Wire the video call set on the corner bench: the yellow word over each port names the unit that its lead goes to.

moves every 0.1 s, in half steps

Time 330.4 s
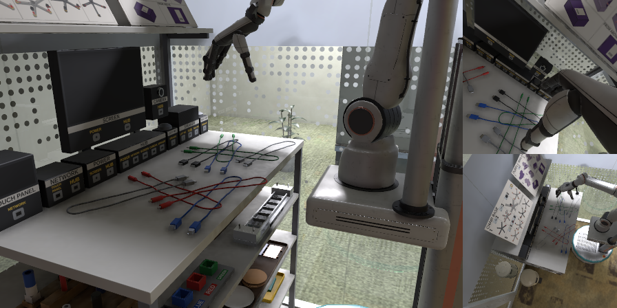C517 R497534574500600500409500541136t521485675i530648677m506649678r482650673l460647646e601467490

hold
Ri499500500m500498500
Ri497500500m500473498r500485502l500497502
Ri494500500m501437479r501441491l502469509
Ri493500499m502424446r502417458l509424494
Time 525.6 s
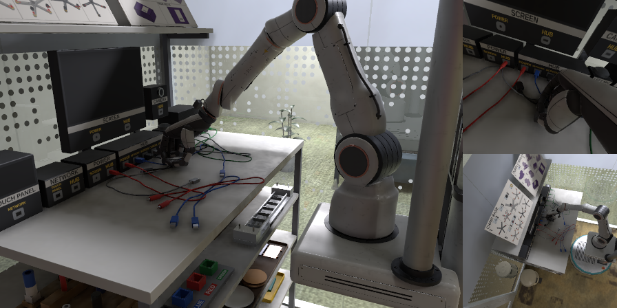C517 R452604546482594471415500552000t525563654i526580656m509561594r486558584l470558576e551488487

R512446503m500501496r499501496l500501497
R519444507i501490495l500501497
R535452510m500502498r500502498
R549472513i502490495m500502498
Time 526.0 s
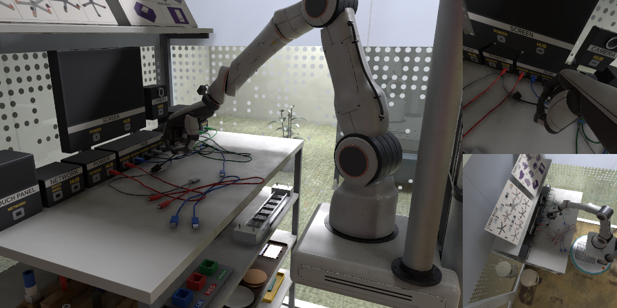C517 R455594547482594471415500552000t525563654i526580656m509562591r486559580l469560573e556485483

R557492514r500502499
R555510514
R541534511
R526550506
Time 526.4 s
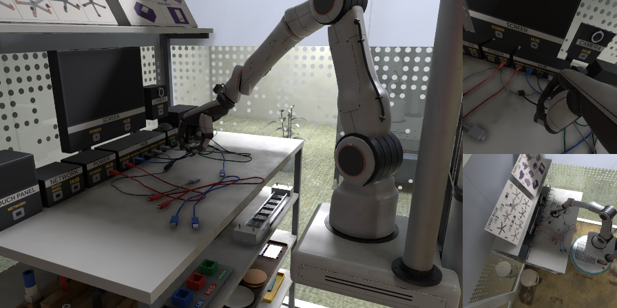C517 R467595550482594471415500552000t525563654i526580656m509564589r486561579l469560572e559484482

R514550503
R508540499
R504520500
hold
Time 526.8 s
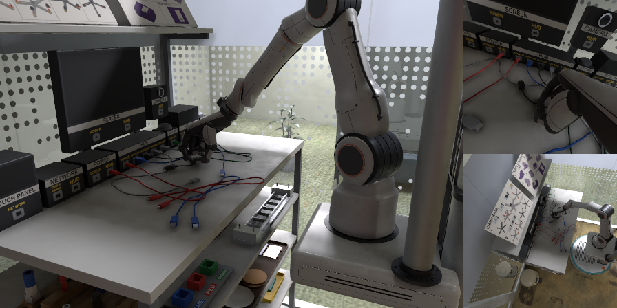C517 R469603550482594470415500552000t525563654i526580656m509564589r486561579l469560572e557486486

hold
hold
R500500498
Ri502491495
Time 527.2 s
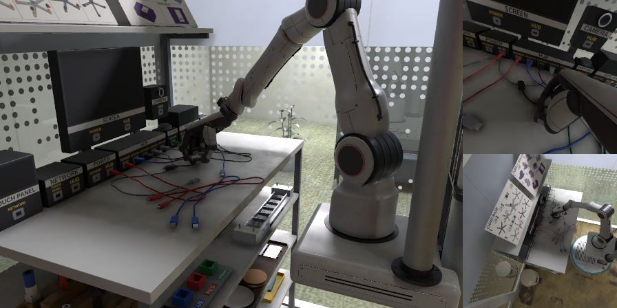C517 R469604550482594471415500552000t525563654i526580656m509564589r486561579l469560572e557486486

Rt501501497i501496497m500499504r500499502l501498503
R502500500t500487500i499506499m500499508r500497509l502496506
Rt499479502i498512500m500497512l501498508
Rt499481503i498512502m500499507l500499505
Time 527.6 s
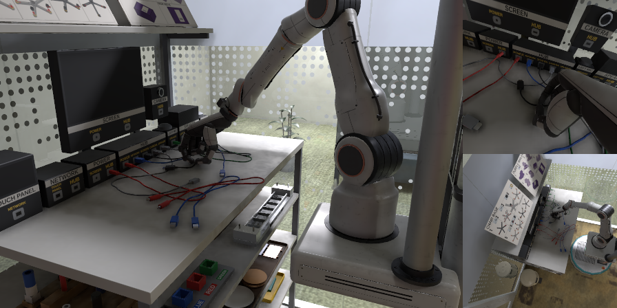C517 R469604550482594471415500552001t525552654i525585655m509562597r486558587l470556578e557486486

Rt500490501r500500503l500499502
R500498496500502500500m499501505r500500503l500500502
R495498490496514502500r500500503l500500502
R491498485494528504500m500500503r500500503l501500502
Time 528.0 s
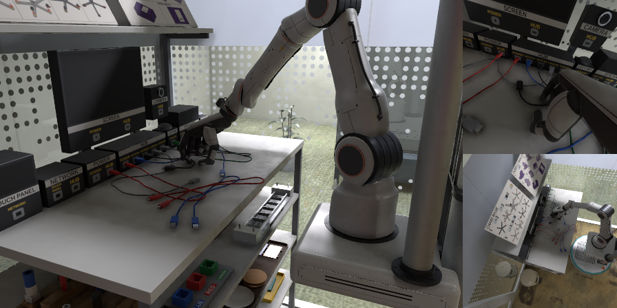C517 R468604550480593470417500556014t524541655i524592657m509562604r486558591l469556582e558485485

R489498481492534507500m500500502r500500503l501500502
R491498481493536509500r500499502l501500502
R491498485495536508500l500499502
R491498485495536508500
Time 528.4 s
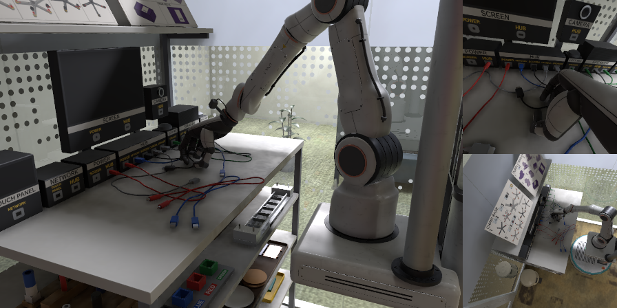C517 R465604546467590472435500576014t525542655i524592657m509561605r486557594l470556584e560483479

R491500485495536508500
R491500487494534506500
R493500488496526506500
R495498492498520504500
